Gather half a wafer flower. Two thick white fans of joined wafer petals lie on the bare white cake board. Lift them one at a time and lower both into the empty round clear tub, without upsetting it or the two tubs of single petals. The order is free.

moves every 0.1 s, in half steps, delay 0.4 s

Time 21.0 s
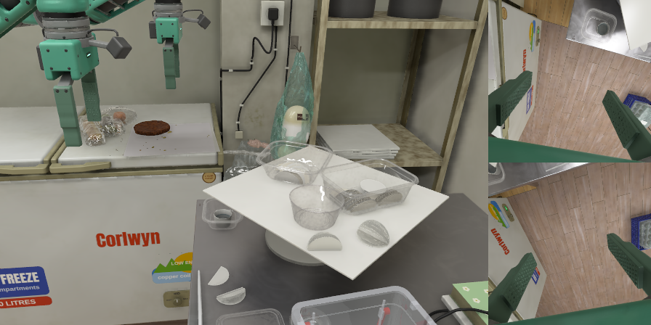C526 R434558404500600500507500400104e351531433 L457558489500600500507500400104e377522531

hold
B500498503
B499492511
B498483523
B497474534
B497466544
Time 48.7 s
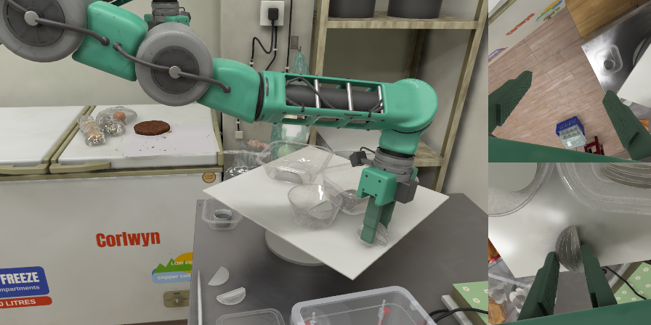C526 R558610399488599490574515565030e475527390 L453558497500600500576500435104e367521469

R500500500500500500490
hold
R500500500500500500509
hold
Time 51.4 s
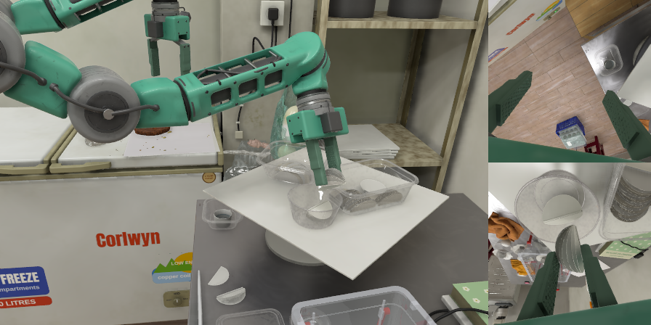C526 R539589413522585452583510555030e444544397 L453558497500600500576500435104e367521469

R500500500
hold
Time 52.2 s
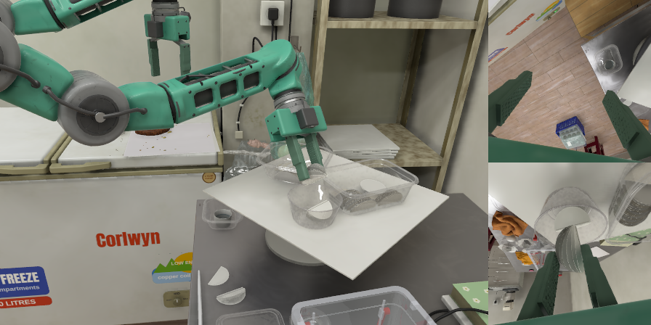C526 R534589417527578444584509553030e439546399 L453558497500600500576500435104e367521469

R500536500500498500500
R500530500
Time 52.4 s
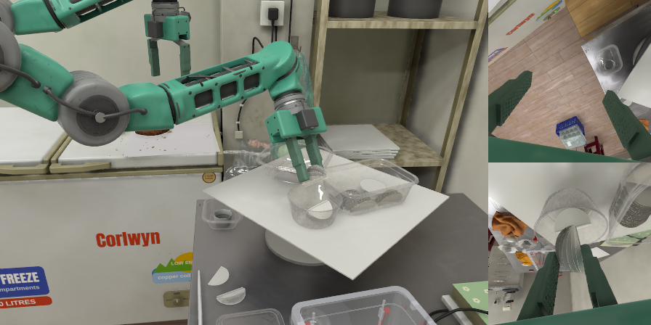C526 R534590417527578444584509553030e439546399 L453558497500600500576500435104e367521469

R500526500
R500520500
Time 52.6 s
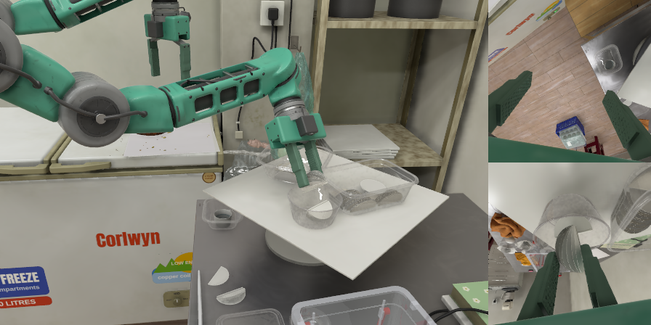C526 R534594417527578443584510554030e439547399 L453558497500600500576500435104e367521469

R500516500
R500508500
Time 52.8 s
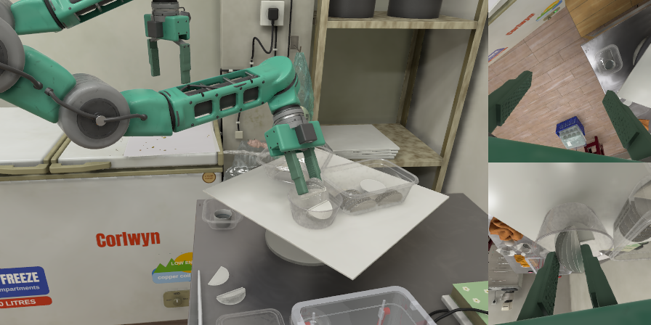C526 R534598417527577443583510554030e439547399 L453558497500600500576500435104e367521469

hold
hold
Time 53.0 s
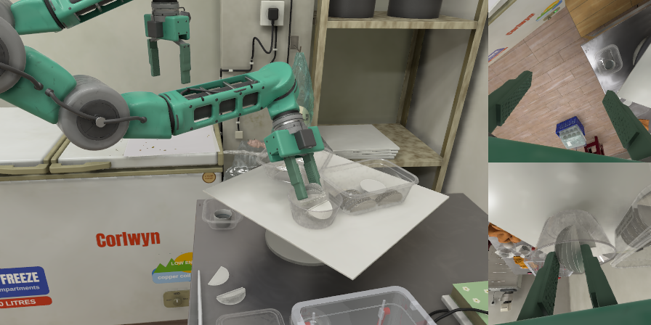C526 R534600417528577443583510555030e439548399 L453558497500600500576500435104e367521469

R500500500500500500510
R500500500500500500504
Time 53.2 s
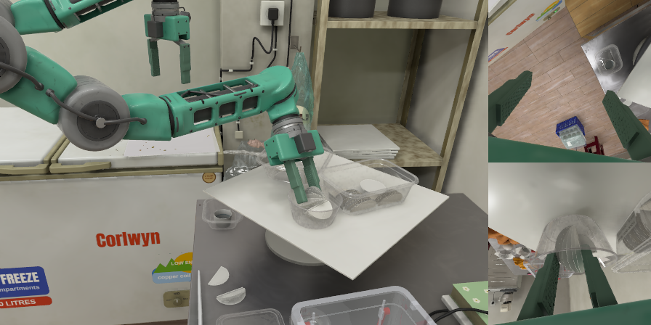C526 R534602417528577443583510555030e439548399 L453558497500600500576500435104e367521469

hold
R500492500
R500484500
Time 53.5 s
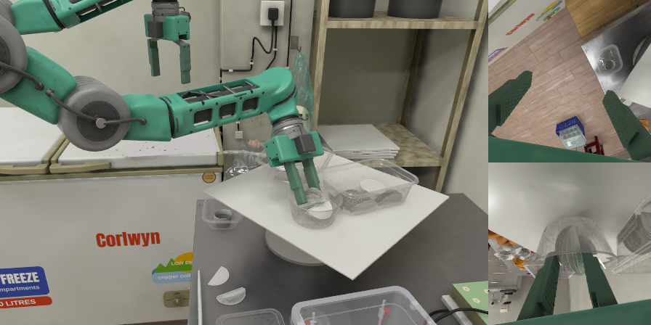C526 R534602417528578443583510555030e439548399 L453558497500600500576500435104e367521469

R500474500
R498468499
R498454499
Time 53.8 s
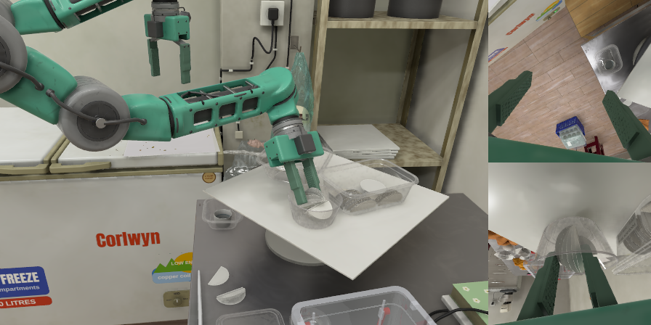C526 R534602417528578443583510555031e439548399 L453558497500600500576500435104e367521469

R497444501502500501540
R486432502508500506540
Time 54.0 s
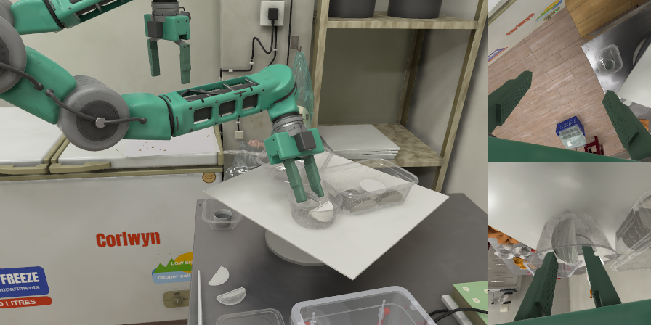C526 R534600417528578443583510555034e439548399 L453558497500600500576500435104e367521469

R472430503517498510540
R461432504525498513540
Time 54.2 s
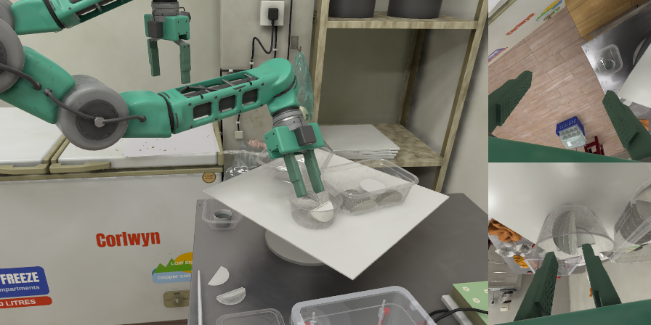C526 R534597417528578443583510555034e439548399 L453558497500600500576500435104e367521469

R456440506528496517540
R457448507528498517540
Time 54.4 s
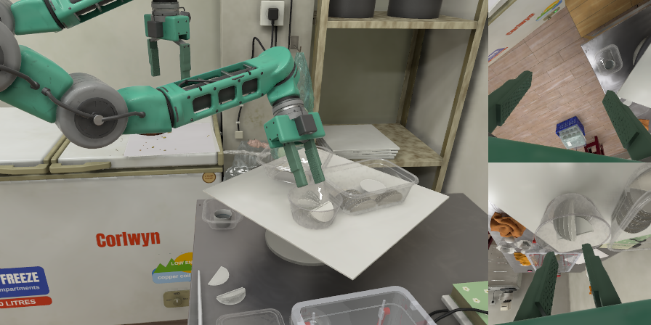C526 R533591418528578444583510555034e439547398 L453558497500600500576500435104e367521469

R462456507524498515540
R472468505517500510540e490480487 Le500502500
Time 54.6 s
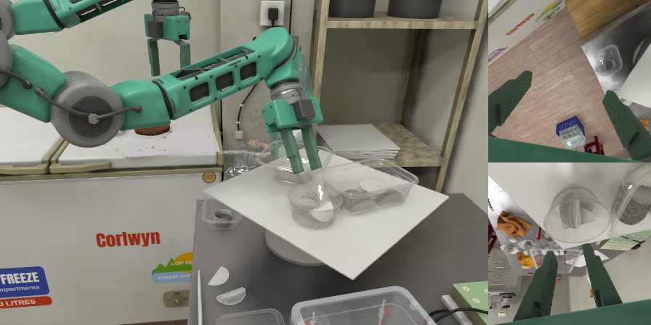C526 R530583418525583450582509556038e437546397 L453558497500600500576500435104e367521469

R481480503512500508536
hold
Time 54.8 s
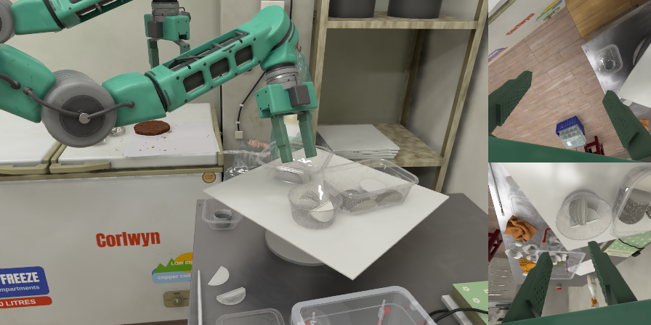C526 R525578419521589459581508558055e436545395 L453558497500600500576500435104e367521469

hold
R500500500
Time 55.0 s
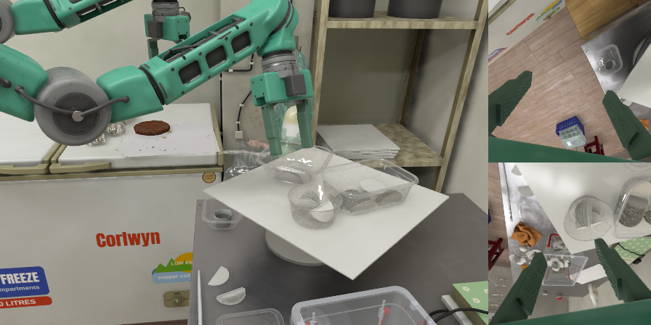C526 R522573419517593466580507559073e434544393 L453558497500600500576500435104e367521469

R500498500
hold
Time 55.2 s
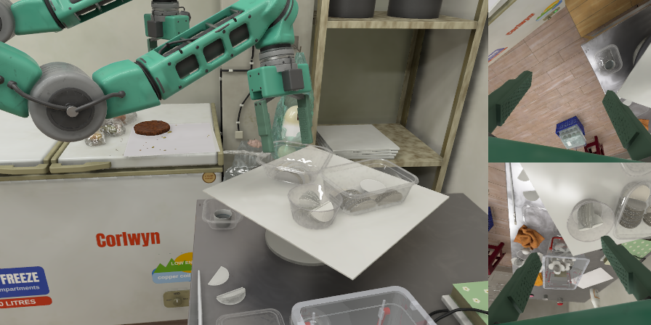C526 R520572420515594470580506560091e434542392 L453558497500600500576500435104e367521469

hold
hold
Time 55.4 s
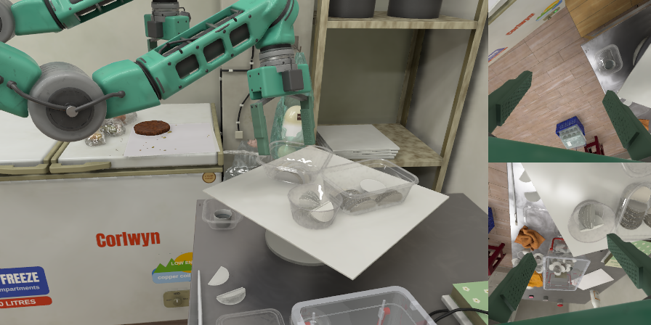C526 R520572420515594470580506560104e433541392 L453558497500600500576500435104e367522469

hold
hold
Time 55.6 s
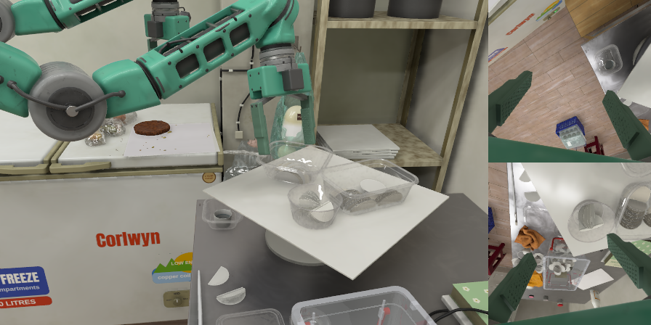C526 R520572420515594470580506560104e434541392 L453558497500600500576500435104e367522469

hold
hold
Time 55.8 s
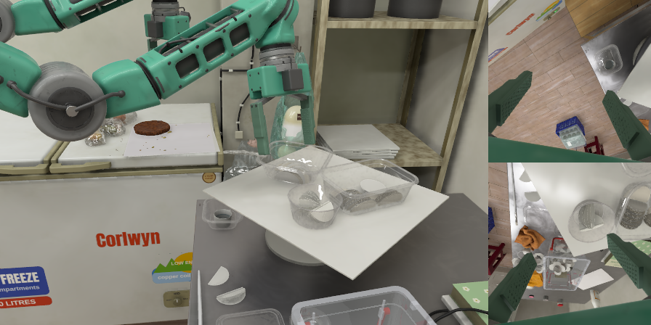C526 R520572420515594470580506560104e434541392 L453558497500600500576500435104e367522469

hold
hold
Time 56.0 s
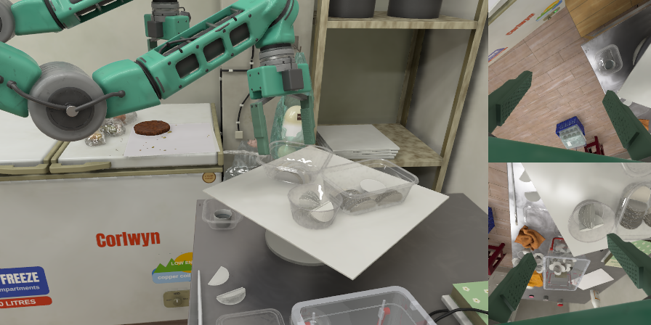C526 R520572420515594470580506560104e434541392 L453558497500600500576500435104e367521469

hold
hold
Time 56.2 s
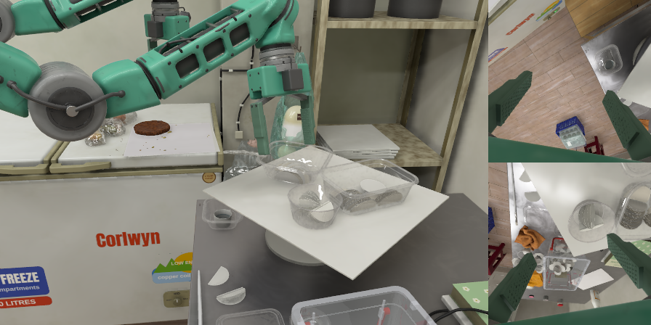C526 R520572420515594470580506560104e434541392 L453558497500600500576500435104e367521469

done
